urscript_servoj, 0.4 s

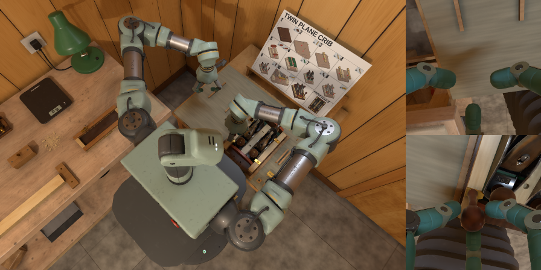R joints 93 3 -107 111 -119 88 5, 358 55 117, 0 0 -100, -22 -98 0, 31, tips 0 -24 147, 20 12 146, -20 12 147. L joints 97 57 -107 118 -120 94 -38, 427 287 151, 0 0 -100, 34 -94 0, 40, tips 0 28 133, 24 -14 132, -24 -14 133. Torso joints 427. Base. Camera -53 -159 1153, 28 27 -92, 70 -72 0
servoj([1.6211, 0.0580, -1.8619, 1.9410, -2.0797, 1.5281, 0.0900]) # right
rq_move(199) # right
set_thumb([0.000, -0.024, 0.147]) # right
set_index([0.020, 0.012, 0.146]) # right
set_middle([-0.020, 0.012, 0.147]) # right
servoj([1.6982, 0.9949, -1.8662, 2.0591, -2.0921, 1.6411, -0.6550]) # left
rq_move(183) # left
set_thumb([0.000, 0.028, 0.133]) # left
set_index([0.024, -0.014, 0.132]) # left
set_middle([-0.024, -0.014, 0.133]) # left
set_torso([0.427])
set_base([0.000, 0.000, 0.0000])

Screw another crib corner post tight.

servoj([1.7182, 0.0246, -1.9661, 1.9414, -1.9583, 1.3630, -0.8328]) # right
rq_move(200) # right
set_index([0.020, 0.011, 0.146]) # right
set_base([0.000, 0.000, -0.0001])
